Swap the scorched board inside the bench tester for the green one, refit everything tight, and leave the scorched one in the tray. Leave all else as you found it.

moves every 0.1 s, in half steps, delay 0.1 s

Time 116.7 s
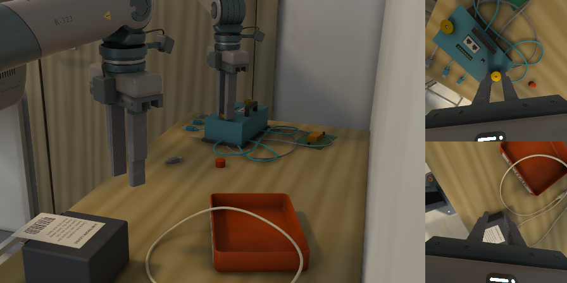C521 R468588437499600500567501425042e408532379 L511602569500600500556500417025e476517644

L498496502502364500500
L498496502502364500500
L498494502502372500500e503490494
L496494503500408500500
hold
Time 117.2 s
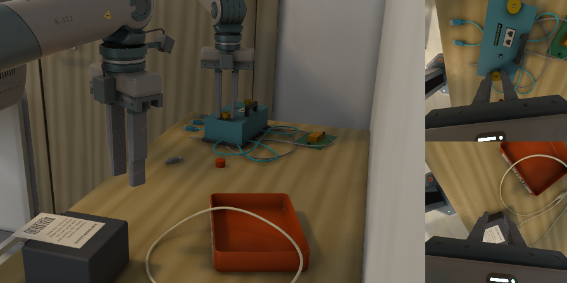C521 R469588437499600500567501425042e408532379 L511601569500600500600500499025e475515644

L496496501502482500500
hold
hold
hold
L498496500500500500510
hold
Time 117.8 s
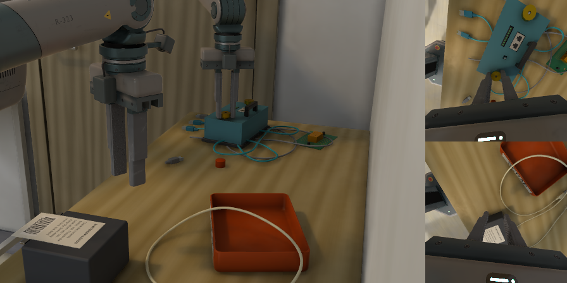C521 R469588438499600500567501425042e408532379 L511601569500600500599500513025e475515644

hold
hold
L498498500500524500500
L496498501500566500500
L496498501500604500500e503504496
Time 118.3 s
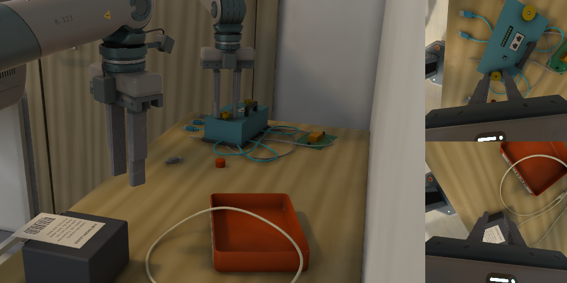C521 R468588438499600500567501425042e408532379 L511601569500600500599500513035e475515644

L496498499500626500500
L498498498500632500500
L498498498500634500500e504504497
L498498500500634500500
L498498500500636500500
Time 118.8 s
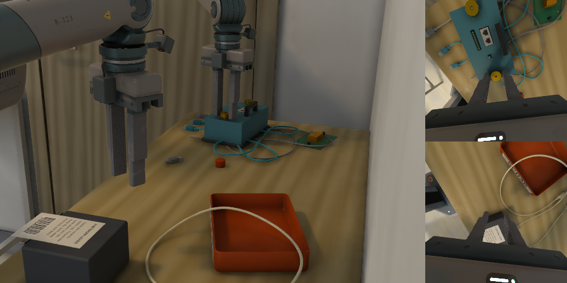C521 R468588438499600500567501425042e408532379 L511601569500600500574500432035e475516644

L498498500500636500500e504506497
L498498500500636500500
L498498500500634500500
L498498500502634500500e504504497
L498500500502634500500
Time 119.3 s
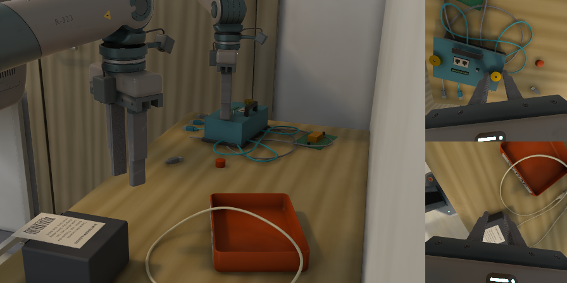C521 R468588438499600500567501425042e408532379 L511601569500600500494500400035e475518645

L498498498500636500500
L498498498500636500500e505504493
L498498498500636500500
L498498500500612500500
L496498501500570500500
